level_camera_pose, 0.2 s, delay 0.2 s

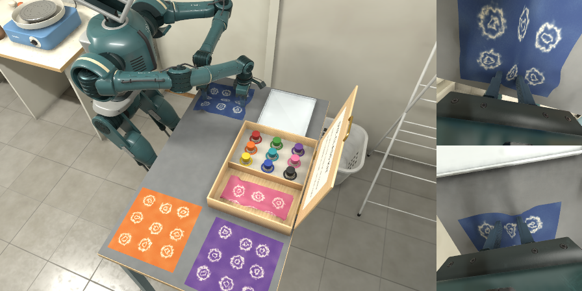R 65 1078 1077, 0 100 0, -28 0 -96, 32. L -108 1078 1129, -1 100 1, -28 1 -96, 31. Base. Camera 1091, -4 79 61, 100 5 0
R516770519500600500472500404032 L473770532499600501472501404031 B500500500

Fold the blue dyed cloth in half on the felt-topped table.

R516770519499600500472500404032 L473770532499600502472501404032
